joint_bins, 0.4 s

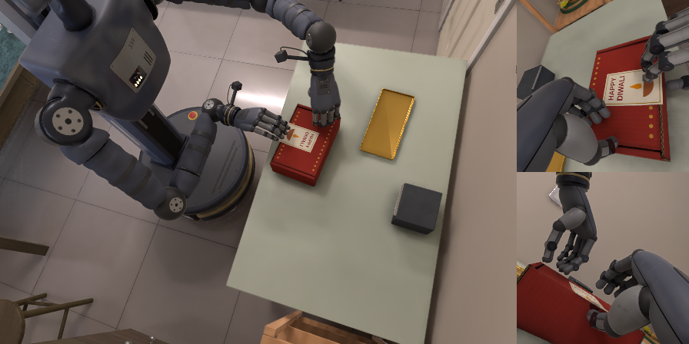R joints 38 15 -91 108 -59 -96 87, 493 21 80, 86 -6 -50, 50 -3 86, 30, tips 15 24 125, 21 69 126, 4 69 126, -13 70 122, -28 72 109. L joints 56 30 -48 88 75 -76 -20, 574 88 91, -7 -3 -100, -44 90 0, 27, tips 15 -26 124, 21 -68 125, 4 -68 125, -12 -68 121, -27 -71 109. Torso joints 536. Base. Camera 737 -380 989, -27 26 -93, 92 36 -16

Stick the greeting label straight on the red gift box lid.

130 128 130 126 129 131 128 81 128 128 128 128 128 128 128 128 128 128 128 128 128 128 128 124 129 128 127 126 132 125 72 128 128 128 128 128 128 128 128 128 128 128 128 128 128 128 128 128 128 128
